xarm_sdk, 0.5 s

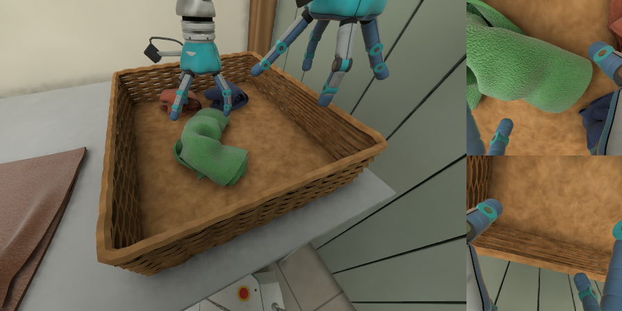R 401 -161 177, 0 -1 -100, 98 -19 0, 100, tips 0 -57 123, 92 0 112, 0 56 123, -93 0 111. L 509 24 75, -13 5 -99, 57 82 -4, 105, tips 0 59 123, 96 0 108, 0 -59 123, -92 0 112. Base. Head -6 49. Camera 154 -8 292, 66 -7 -75, -10 -99 0
right.set_servo_cartesian([401.3, -161.2, 176.8, 179.9, 0.3, 79.3])
right.set_gripper_position(673)
right.move_thumb(0.0, -56.9, 123.4)
right.move_index(92.2, 0.0, 112.0)
right.move_middle(0.0, 56.3, 123.3)
right.move_ring(-93.3, 0.0, 111.1)
left.set_servo_cartesian([509.2, 23.8, 75.3, -177.8, -7.9, 144.7])
left.set_gripper_position(705)
left.move_thumb(0.0, 59.1, 123.3)
left.move_index(96.1, 0.0, 108.3)
left.move_middle(0.0, -58.9, 123.3)
left.move_ring(-92.2, 0.0, 112.0)
base.move(0.0, 0.0, 0.0)
head.move(-5.8, 48.6)

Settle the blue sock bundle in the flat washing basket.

right.set_servo_cartesian([401.3, -161.1, 176.8, 179.9, 0.3, 79.3])
right.set_gripper_position(676)
right.move_thumb(0.0, -57.1, 123.4)
right.move_index(96.2, 0.0, 108.0)
right.move_middle(0.0, 55.9, 123.2)
right.move_ring(-96.2, 0.0, 108.4)
left.set_servo_cartesian([510.3, 24.1, 45.4, -178.5, -6.1, 143.4])
left.set_gripper_position(713)
left.move_thumb(0.0, 58.6, 123.3)
left.move_index(95.4, 0.0, 109.0)
left.move_middle(0.0, -59.9, 123.3)
left.move_ring(-96.2, 0.0, 108.0)
